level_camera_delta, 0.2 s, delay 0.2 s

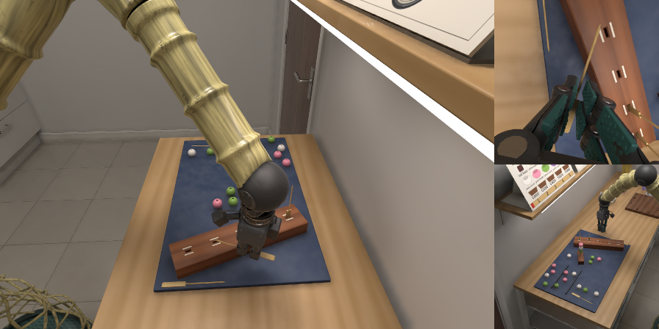R 7 544 420, -9 97 21, 28 -18 94, 11. Base. Camera 647, 0 59 80, 100 0 0

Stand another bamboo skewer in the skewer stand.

R497473503524519518489
